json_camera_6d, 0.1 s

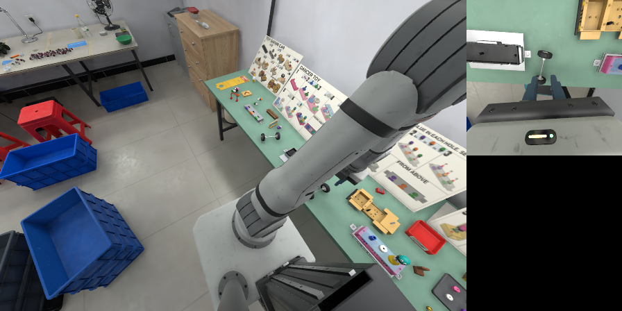R 430 105 665, 1 56 83, 62 65 -44, 26. Base. Camera 757, 0 -56 -83
{"arm": {"position": [0.430, 0.105, 0.665], "rotation": [0.785, -0.516, 0.343, 0.620, 0.647, -0.444], "gripper": 0.026}, "base": [0.000, 0.000, 0.000]}

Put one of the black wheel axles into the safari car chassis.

{"arm": {"position": [0.428, 0.129, 0.692], "rotation": [0.912, -0.344, 0.223, 0.409, 0.757, -0.509], "gripper": 0.026}, "base": [0.000, 0.000, 0.000]}
